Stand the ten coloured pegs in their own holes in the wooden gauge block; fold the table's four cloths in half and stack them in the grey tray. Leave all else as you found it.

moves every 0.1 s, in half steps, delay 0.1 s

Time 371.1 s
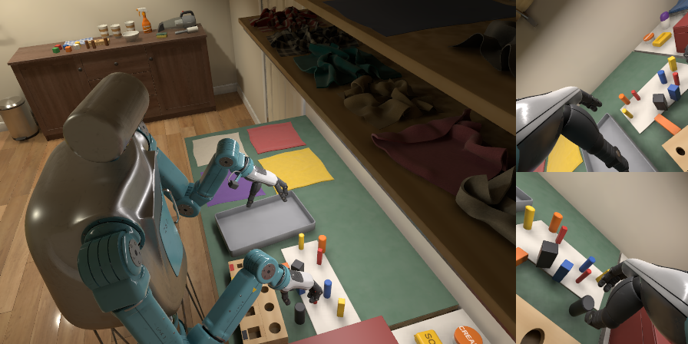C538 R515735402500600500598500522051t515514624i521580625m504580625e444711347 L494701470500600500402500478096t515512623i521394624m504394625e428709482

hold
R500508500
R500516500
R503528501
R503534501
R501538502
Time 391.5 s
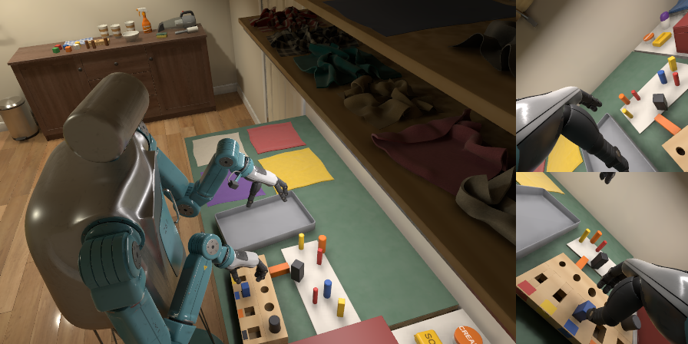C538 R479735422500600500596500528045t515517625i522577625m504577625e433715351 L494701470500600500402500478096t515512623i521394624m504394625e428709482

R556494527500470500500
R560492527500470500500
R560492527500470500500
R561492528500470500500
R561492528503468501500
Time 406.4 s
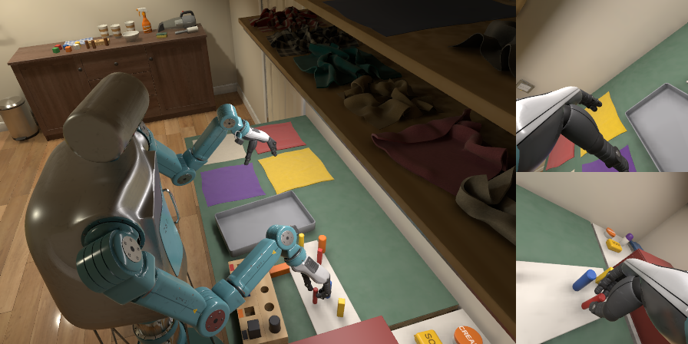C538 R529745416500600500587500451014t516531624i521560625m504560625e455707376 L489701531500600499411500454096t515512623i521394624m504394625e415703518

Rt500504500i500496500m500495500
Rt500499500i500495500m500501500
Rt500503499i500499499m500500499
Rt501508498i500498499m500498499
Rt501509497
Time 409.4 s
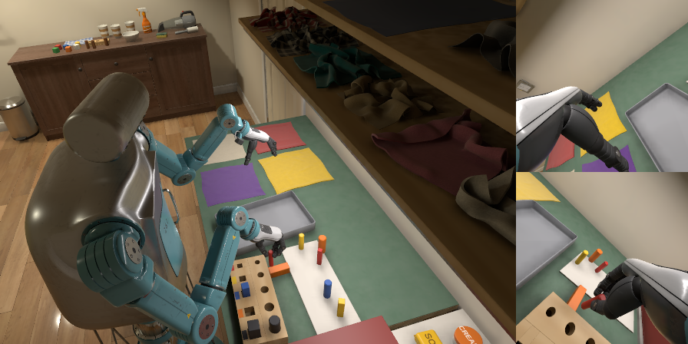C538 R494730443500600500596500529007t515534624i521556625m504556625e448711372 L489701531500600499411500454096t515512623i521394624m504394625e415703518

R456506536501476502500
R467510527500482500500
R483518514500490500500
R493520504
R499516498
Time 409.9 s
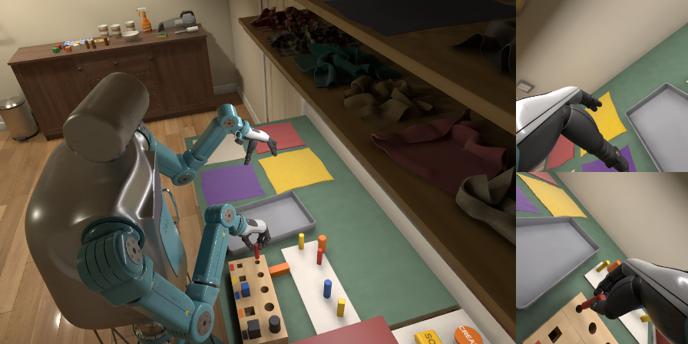C538 R483732451500600500589500546007t515534624i521556625m504556625e446711373 L489701531500600499411500454096t515512623i521394624m504394625e415703518

hold
hold
hold
R500502500
R499506498
R499508498
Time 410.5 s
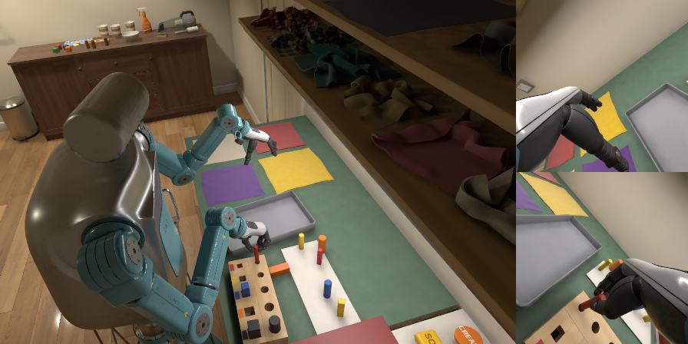C538 R483735450500600500589500546007t515534624i521556625m504556625e445712372 L489701531500600499411500454096t515512623i521394624m504394625e415703518

R499506498
R500506500
R500506500
R500506500
R500508500
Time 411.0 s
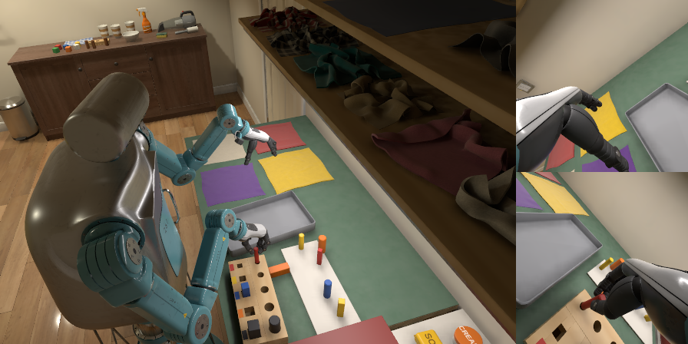C538 R483736450500600500589500546007t515534624i521556625m504556625e444712371 L489701531500600499411500454096t515512623i521394624m504394625e415703518

R500512500
R500514500
R500516500
R500516500
R499518498
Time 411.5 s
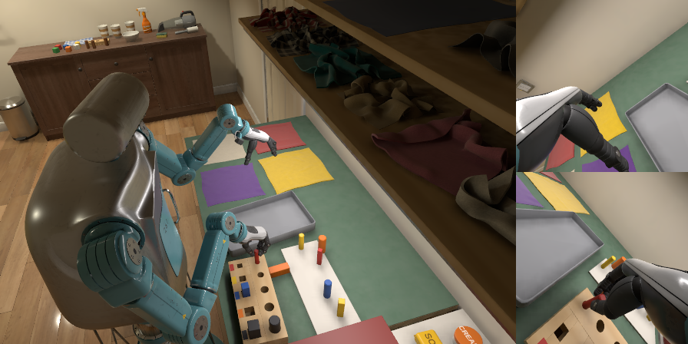C538 R483739450500600500589500546007t515534624i521556625m504556625e444712371 L489701531500600499411500454096t515512623i521394624m504394625e415703518

R500518500
R500514500
R500510500
R500508500
hold
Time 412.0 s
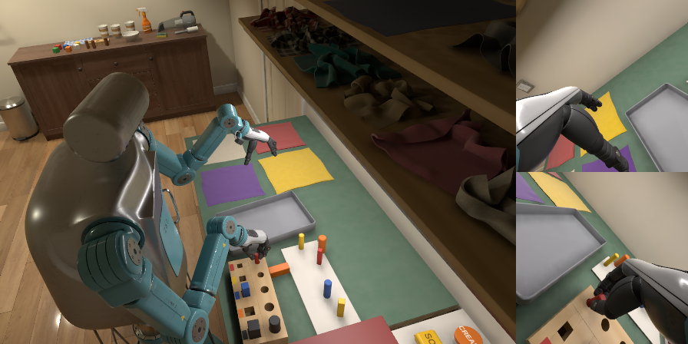C538 R483743450500600500589500546007t515534624i521556625m504556625e443713370 L489701531500600499411500454096t515512623i521394624m504394625e415703518

Rt498507498i500497499
R502502499t498508498i500496499
Rt499507498i500497499
Ri500496499
Rt499508498m501496499
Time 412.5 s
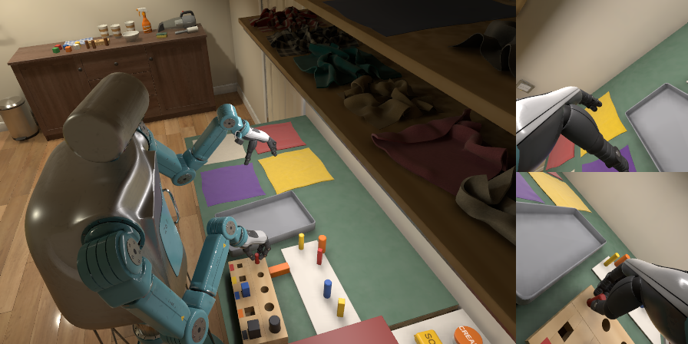C538 R483744450500600500589500546007t514534624i521556625m504557625e442713370 L489701531500600499411500454096t515512623i521394624m504394625e415703518

Rt500504499i500498499m500498499
Rt500499500i499500500m500499500
Ri500501500m500501500
Rt500499500i500502500m500502500
Rt500498500i500503500m500503500
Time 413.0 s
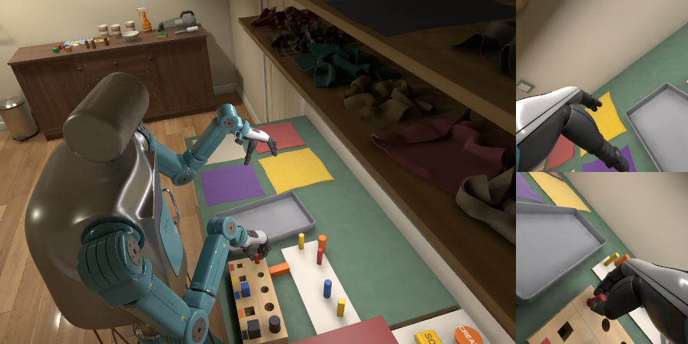C538 R483744450500600500589500546010t514533624i521557625m504557625e443713370 L489701531500600499411500454096t515512623i521394624m504394625e415703518

Rt500497500i500503500m500503500
Rt500493500i500508500m500508500
Rt501495500
R500500500
Ri500502500
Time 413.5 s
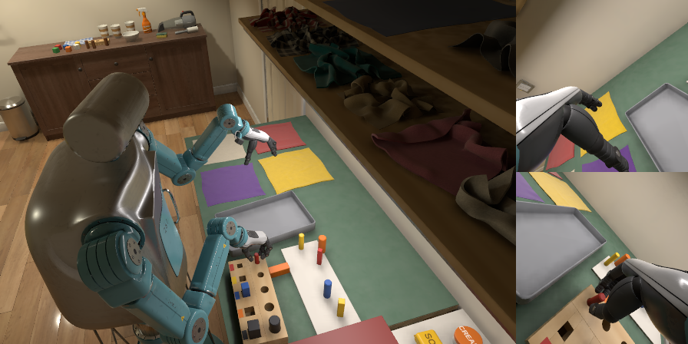C538 R483744450500600500589500546023t514527624i521565625m504565625e442713370 L489701531500600499411500454096t515512623i521394624m504394625e415703518

Ri500501500
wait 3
R500496500
R500488500
R500476500e513496502
R500464500
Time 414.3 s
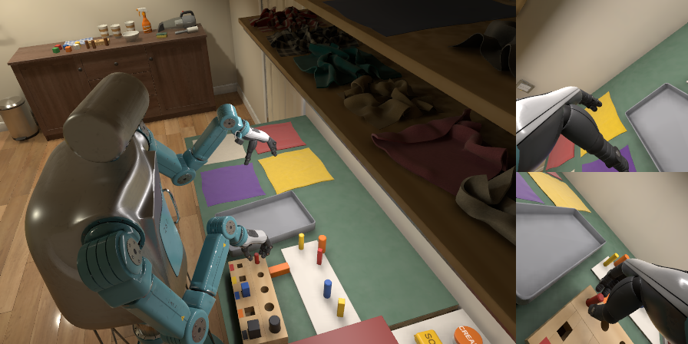C538 R483743450500600500589500546026t515526624i521567625m504567625e443713370 L489701531500600499411500454096t515512623i521394624m504394625e415703518

R500464500
R498470501
R498480501
hold
hold
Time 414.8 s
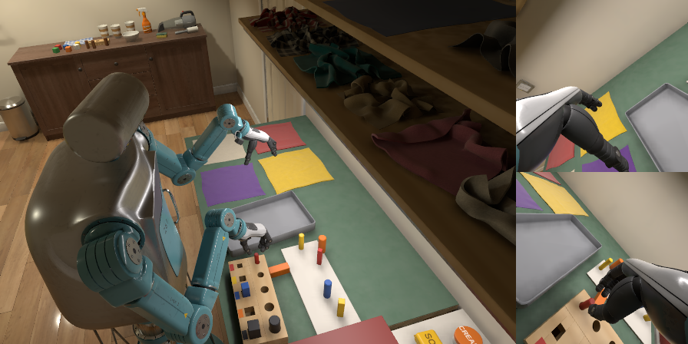C538 R483735450500600500589500546026t515526624i521567625m504567625e445712371 L489701531500600499411500454096t515512623i521394624m504394625e415703518

hold
R511500503500498500500t500494500i500506500m500506500
R522498506t500490500i500510500m500510500
R535496510
R546496514500498500500
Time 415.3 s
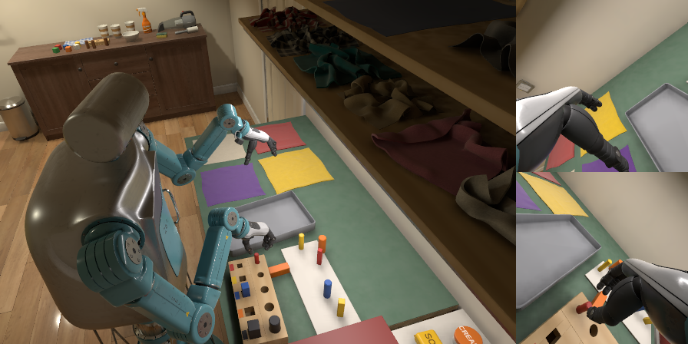C538 R486735451500600500588500547040t515519624i521574625m504574625e446711372 L489701531500600499411500454096t515512623i521394624m504394625e415703518

R557496517
R566494521500498500500
R571494521500496500500e549472519
R573494522e562464509
R572494520502496499500e559462511
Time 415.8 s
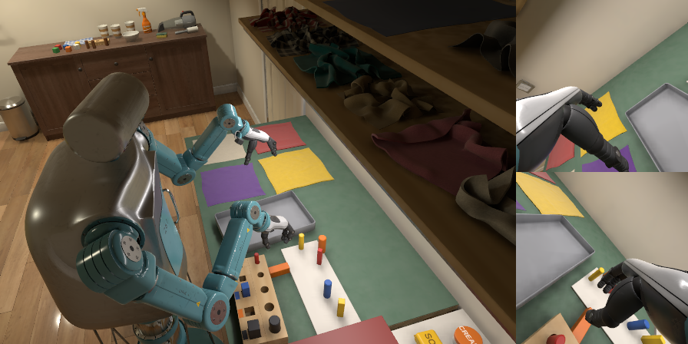C538 R502734456500600499587501549046t515516624i521577625m504577625e455706377 L489701531500600499411500454096t515512623i521394624m504394625e415703518

R572494520e553460514
R571492523502496499500e558452514
R571492523e562444514
R572494520500498500500e559438516
R572494520500498500500e552436520
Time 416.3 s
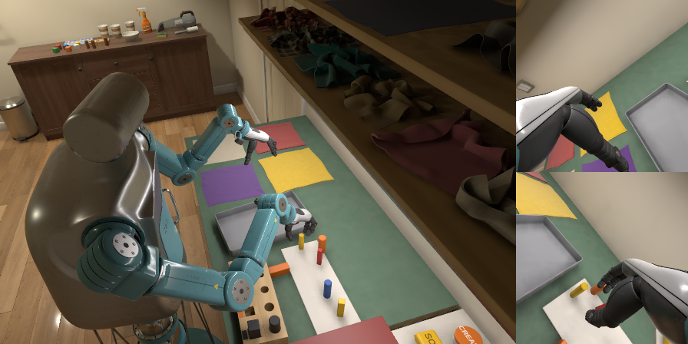C538 R521732462500600500586500552046t515516624i521577625m504577625e471694381 L489701531500600499411500454096t515512623i521394624m504394625e415703518

R571494523502496499500e542434527
R569498522502496499500e533436535
R554520516e518448538
R538544511500498500500e504464541
R519554506e494482535
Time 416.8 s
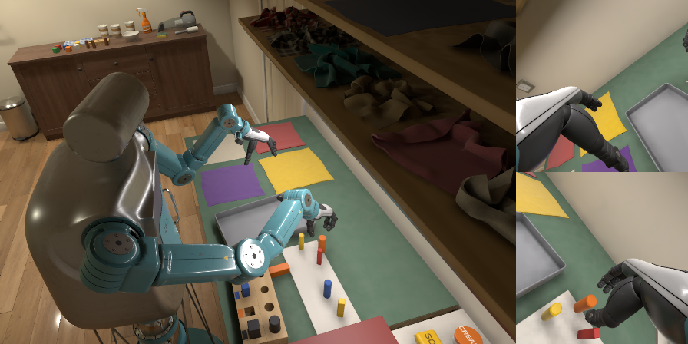C538 R538734466500600500584501554046t515516624i521577625m504577625e481678390 L489701531500600500411500454096t515512623i521394624m504394625e415703518

R506550503e488494527
R500542500e489500517
R500530500e490500515
R500516500e493500508
hold
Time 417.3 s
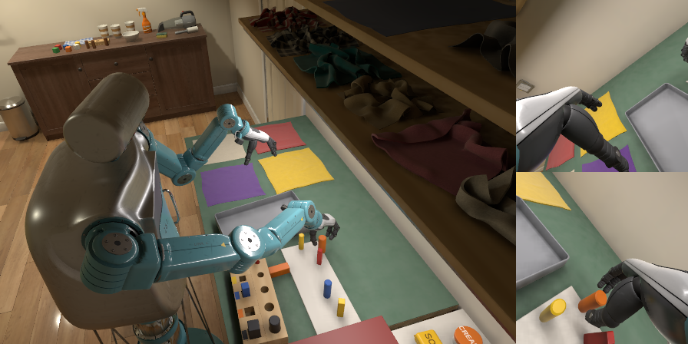C538 R540745467500600500584501554046t515516624i521577625m504577625e479675397 L489701531500600499411500454096t515512623i521394624m504394625e415703518

hold
hold
Rt500506500i500496500m501495500
hold
Ri500496500m500495500
Rt500504500i500496500m500495500
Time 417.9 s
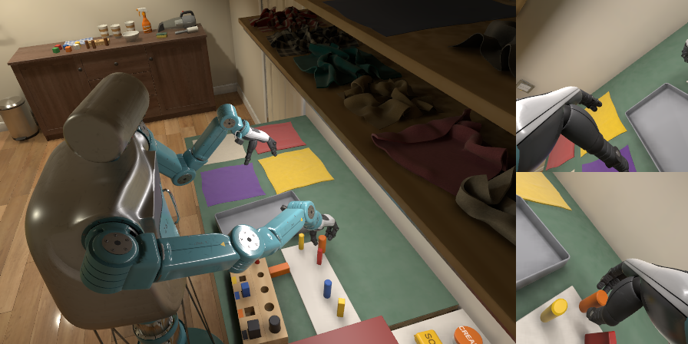C538 R540745467500600500584500554037t515521624i521573625m504572625e479675397 L489701531500600499411500454096t515512623i521394624m504394625e415703518

Rt500504500i500496500m500495500
Rt500504500i500496500m500495500
Rt500504500i500496500m500495500
Rt500504500i500496500m500495500
Rt500504500i500496500m500495500
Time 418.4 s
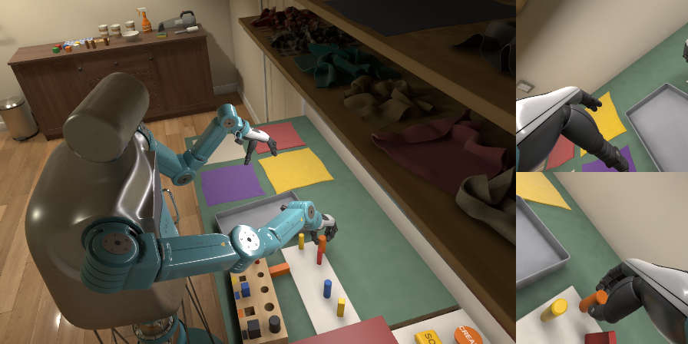C538 R540745467500600500584500554025t515526624i521567625m504565626e479675397 L489701531500600499411500454096t515512623i521394624m504394625e415703518

Rt500499500i500496500m500500499
Rt500499500i500496500m500500499
Rt500502499i501500500m500499499
Rt500507499i500499500m500497500
Rt501510498i500497499m500496499
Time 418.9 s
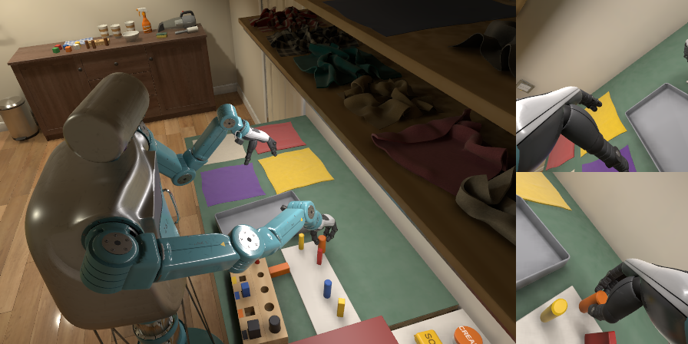C538 R540745467500600500584500554023t515526624i521564625m504564625e479675397 L489701531500600499411500454096t515512623i521394624m504394625e415703518

hold
Ri499495498m500495498
hold
R500500500t500508498
Ri500496499
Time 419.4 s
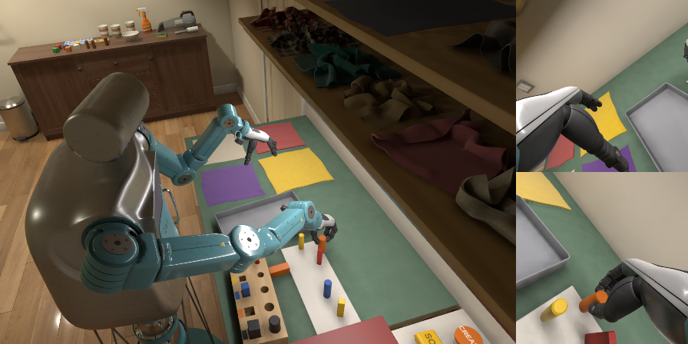C538 R540745467500600500584500554020t516528624i521563625m504563625e479675397 L489701531500600499411500454096t515512623i521394624m504394625e415703518

R500498500
R500488500
R500478500
R502464499e522482477
R502450499e529470473
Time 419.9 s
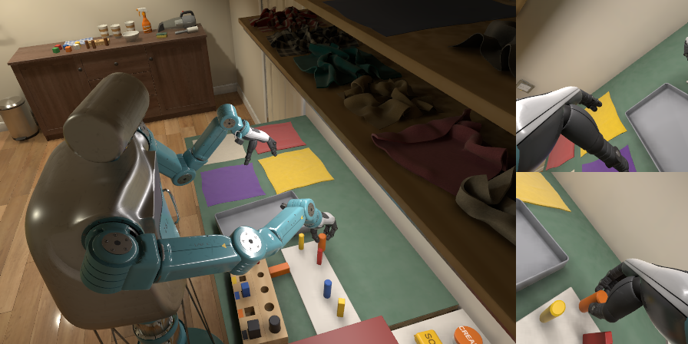C538 R539742467500600500584500554020t516528624i521563625m504563625e480675396 L489701531500600499411500454096t515512623i521394624m504394625e415703518

R500436500t499509498i500495499e530464472
R497428499e527466470
R492430489500502500500t499510498e528472460
R482440476i499495498m501495498e528480446
R468464458500504500500t500511497e523494433
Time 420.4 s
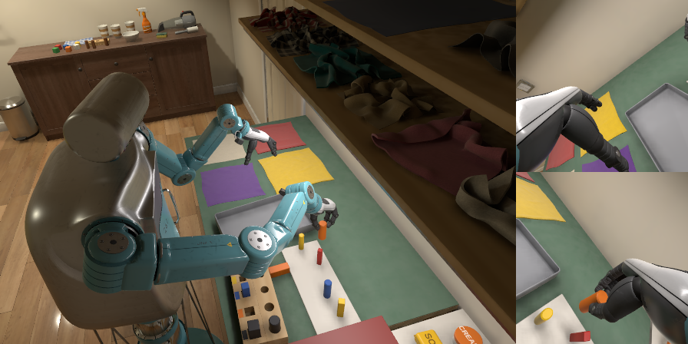C538 R538725466500600500585500553020t515528624i521563625m504563625e487667387 L489702531500600499411500454096t515512623i521394624m504394625e415703518

R457486446501508502500e516506425
R451498440501508502500i500495499
R450502438499508503500
R452504437498508501500e497522431
R452502437498508501500
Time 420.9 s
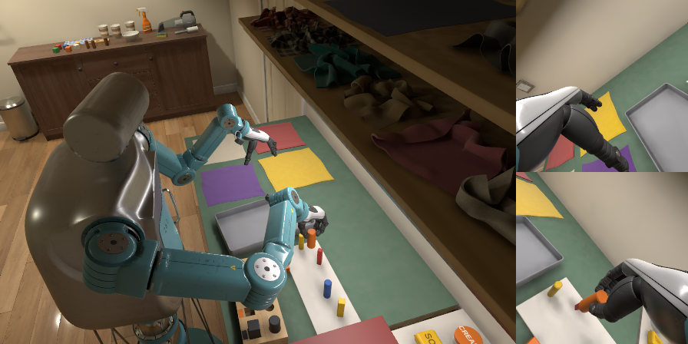C538 R527722451500600500588500548020t515528624i521563625m504564625e491668369 L489701531500600499411500454096t515512623i521394624m504394625e415703518

R450502438498508501500
R450502438501508502500
R450504438501508502500
R452502437498508501500
R453502439498508501500
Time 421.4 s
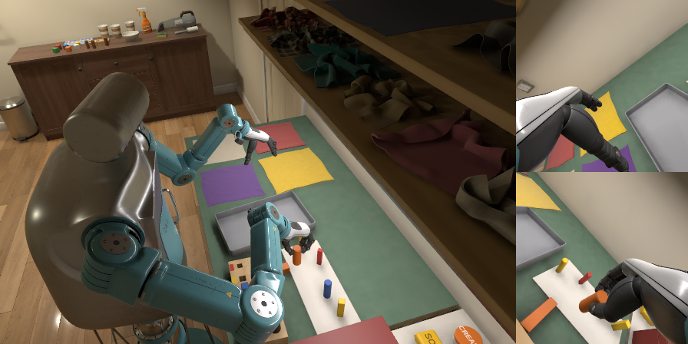C538 R514722435500600501591499541020t515528624i521563625m504564625e489672352 L489701531500600499411500454096t515512623i521394624m504394625e415703518

R451502440498508501500e485502447
R450502438498508501500e485500447
R450500438498508501500e482500446
R450502438499508503500
R454502441498508501500
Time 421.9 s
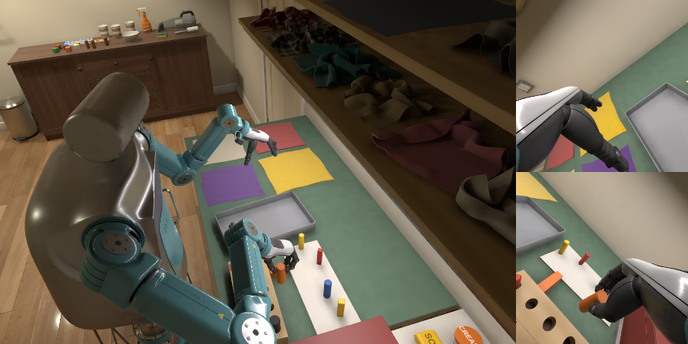C538 R501722419500600501594499535020t515528624i521563625m504564625e485674337 L489701531500600499411500454096t515512623i521394624m504394625e415703518

R460518447498506501500
R465532457500504500500
R479546475
R493548490
R500542500
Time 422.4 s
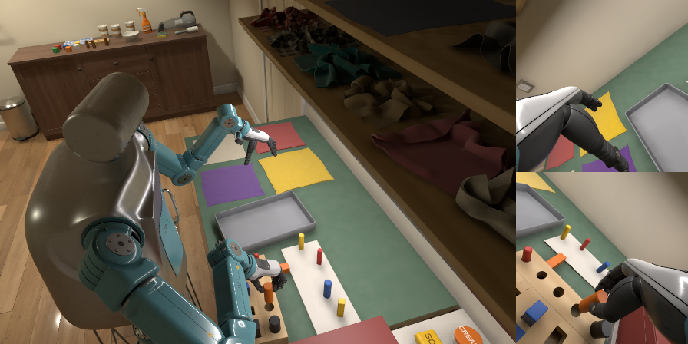C538 R493729408500600501595500531020t515528624i521563625m504564625e478676327 L489701531500600499411500454096t515512623i521394624m504394625e415703518

R500530500e497508504
R500516500e502502504
Re501500502
hold
hold
hold
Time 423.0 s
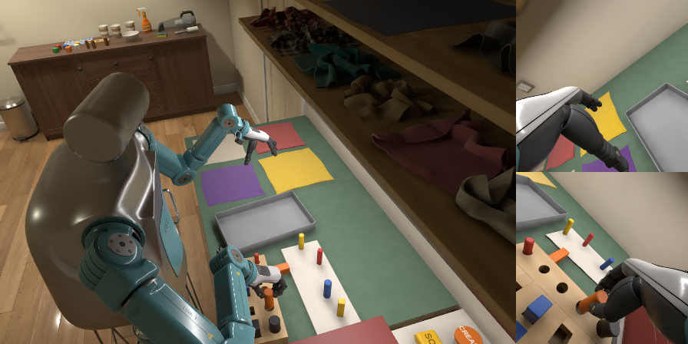C538 R493735408500600500595500531020t515528624i521563625m504564625e476678327 L489701531500600499411500454096t515512623i521394624m504394625e415703518

R498504501
R499508503t501510498m500494498
R499508503
R500504500500502500500
R500506500
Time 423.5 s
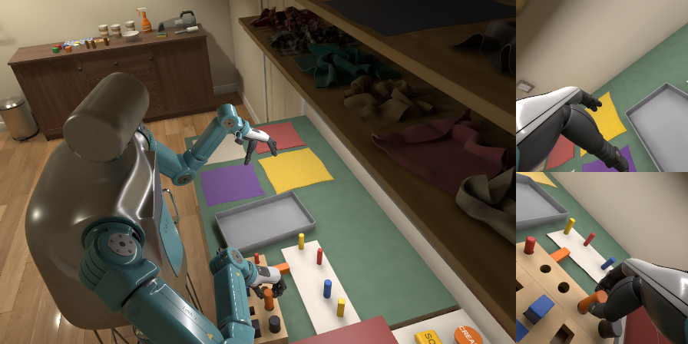C538 R493736408500600500595500531020t516528625i521563625m504563625e476679327 L489701531500600499411500454096t515512623i521394624m504394625e415703518

R500508500
R500512500
R500514500
R500516500
R500516500
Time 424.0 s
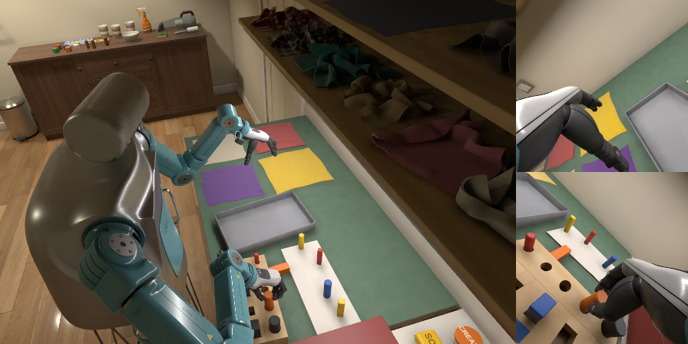C538 R493739408500600500595500530020t516528625i521563625m504563625e476680327 L489701531500600499411500454096t515512623i521394624m504394625e415703518

R500518500
R500516500
R499514498
R499512498
R500508500
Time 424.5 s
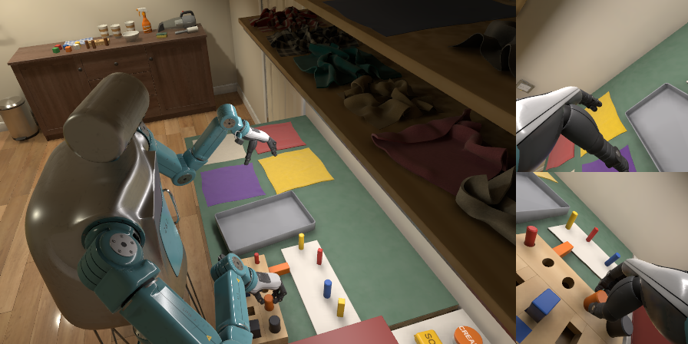C538 R493743408500600500595500530020t516528625i521563625m504563625e474682328 L489701531500600499411500454096t515512623i521394624m504394625e415703518

R501504502
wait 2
Rt499508498i500496499m500495498
Rt500503500i500499500m500498500
Rt500499500i500501500m500501500
Rt500499500i500501500m500501500
Rt500498500i500502500m500502500
Rt500498500i500503500m500503500
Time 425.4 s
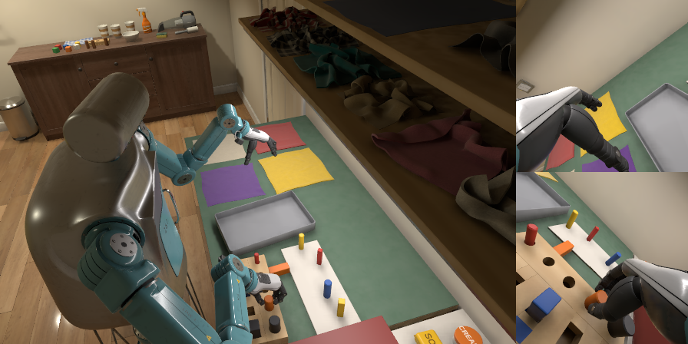C538 R493744408500600500595500530023t516526625i521565625m504565625e474683328 L489701531500600499411500454096t515512623i521394624m504394625e415703518

Rt500495500i500506500m500507500
hold
Ri500504500
hold
hold
hold
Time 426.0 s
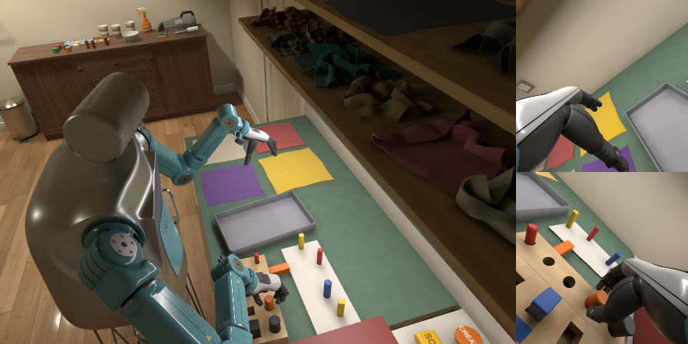C538 R493744408500600500595500530035t516521625i521572625m504572626e474683328 L489701531500600499411500454096t515512623i521394624m504394625e415703518

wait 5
R500492500
R500482500
R500470500e510484497
R499464498e512480498
R499466498
R500476500
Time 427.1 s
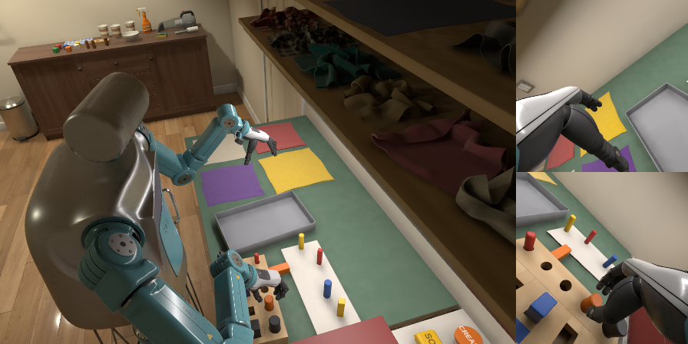C538 R493738408500600500595500530035t516521625i521572625m504572626e476680327 L489701531500600499411500454096t515512623i521394624m504394625e415703518

R501486502
hold
hold
hold
R511500499500502500500t500499500i500502500m500501500
R522498499500506500500
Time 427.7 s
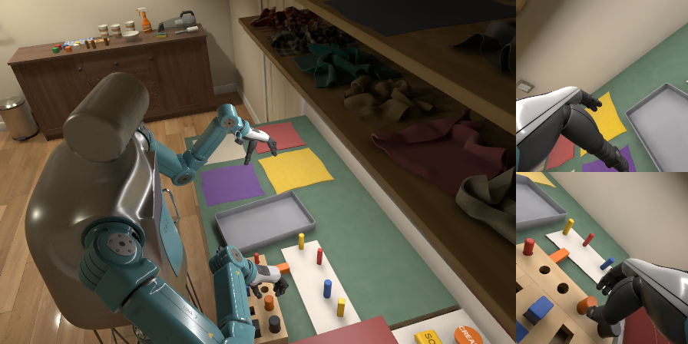C538 R493735408500600500595500530035t516521625i521572625m504572626e477679327 L489701531500600499411500454096t515512623i521394624m504394625e415703518

R538496498500510500500
R548496497500512500500
R562496496500516500500
R571494496500520500500
R578492496500520500500e519486519
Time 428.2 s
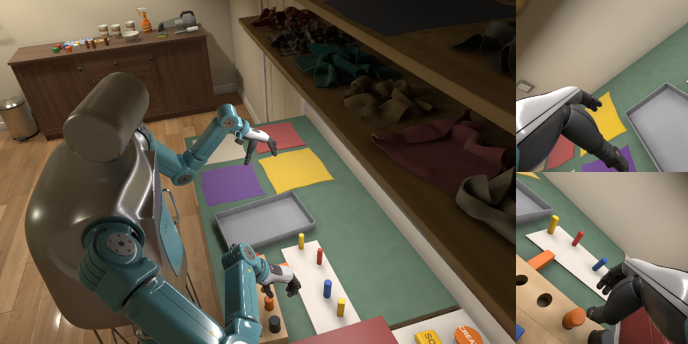C538 R503734408500600500598500521038t515521625i521574625m504573626e478678329 L489701531500600499411500454096t515512623i521394624m504394625e415703518

R578492496500520500500
R578494496500520500500
R576494497500522500500
R578492496499522498500
R577492495499520498500
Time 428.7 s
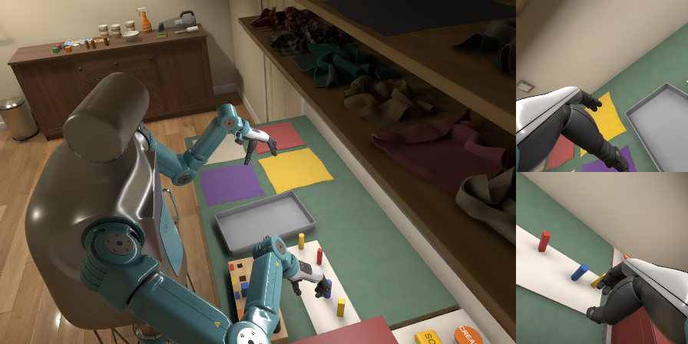C538 R524733407499600500600501502038t515521625i521574625m504573626e483675335 L489701531500600499411500454096t515512623i521394624m504394625e415703518

R577494495500520500500e518488533
R575498496500520500500e517488536
R560520497499516498500e511500537
R545542498501512497500
R524552498
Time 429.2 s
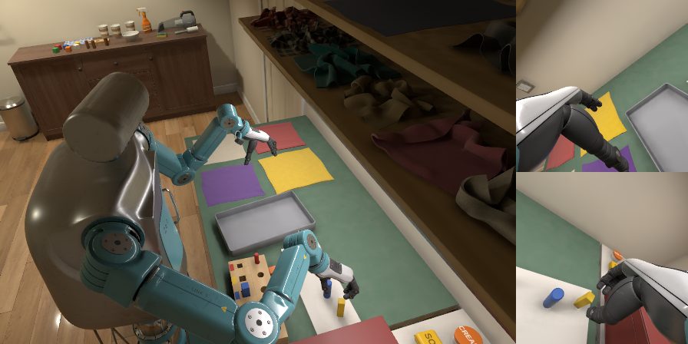C538 R543733406499600500599501485038t515521625i521574625m504573626e487673344 L489701531500600500411500454096t515512623i521394624m504394625e415703518

R508550498 L500500500
R498542501
R498532501
R498516501
hold
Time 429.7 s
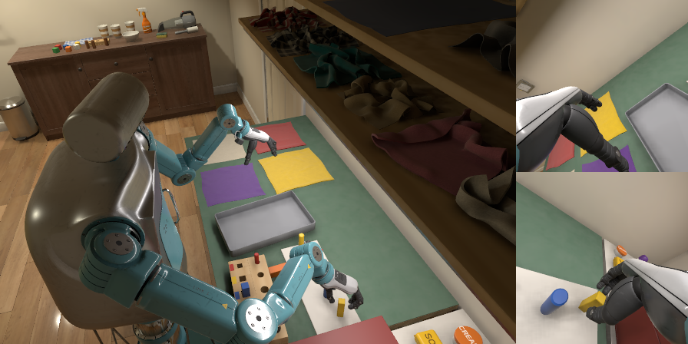C538 R546744406500600500598500482038t515521625i521574625m504573626e485678348 L489701531500600499411500454096t515512623i521394624m504394625e415703518

hold
Rt500504500i500497500m500496500
Rt500507500i500495500m500494500
Ri500495500m500494500
Rt500506500i500495500m500494500
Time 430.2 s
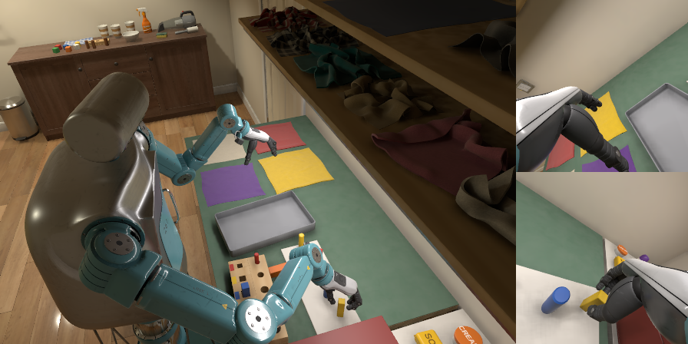C538 R546745406500600500598500482029t516525625i521570625m504568626e485679348 L489701531500600499411500454096t515512623i521394624m504394625e415703518

Rt500505500i500495500m500494500
Rt500505500i500495500m500494500
Rt499505500i500495500m500494500
Ri500495500m500499500
Rt500502499i500499500m500498499
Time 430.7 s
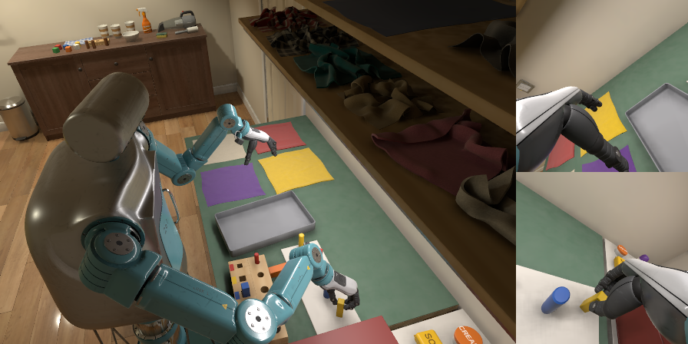C538 R546745405500600500598500482016t515531625i522563626m504561626e485679348 L489701531500600499411500454096t515512623i521394624m504394625e415703518

Rt500507498i499498499m501497498
Rt501511497i499495498m501495498
Rt501512496i499493498m500495498
hold
hold
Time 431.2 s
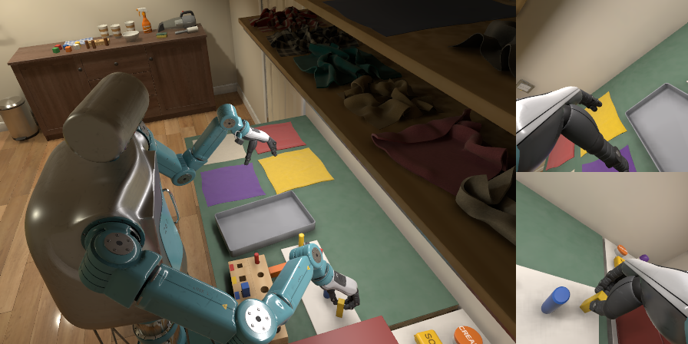C538 R546745405500600500598500482014t516533624i521563625m504561626e485679348 L489701531500600499411500454096t515512623i521394624m504394625e415703518

R500490500i500493498
R500478500
R502468499500494500500
R500464500500486500500
R500458500498478501500t500509498i500494498
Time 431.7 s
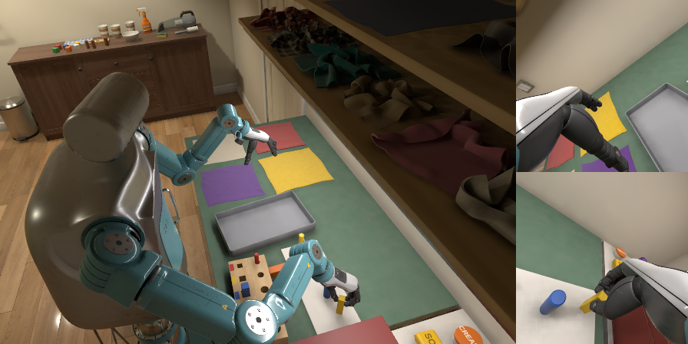C538 R546740405500600500599500485014t516533624i521563626m504561626e486677347 L489701531500600499411500454096t515512623i521394624m504394625e415703518

R496454502500470500500t500507498i500495498e508470468
R489462506500468500500e505472468
R480472509500468500500t500508498m501496499
R470484516501468502500m501497499
R460494519501468502500
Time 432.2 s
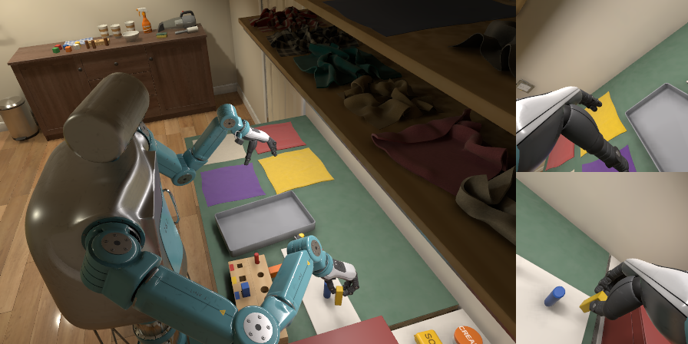C538 R543731407500600500599500512014t516532624i521562625m504560626e487671339 L489701531500600499411500454096t515512623i521394624m504394625e415703518

R455500522500470500500
R453500523500470500500
R455500522500468500500
R455500522501468502500
R455500522501468502500
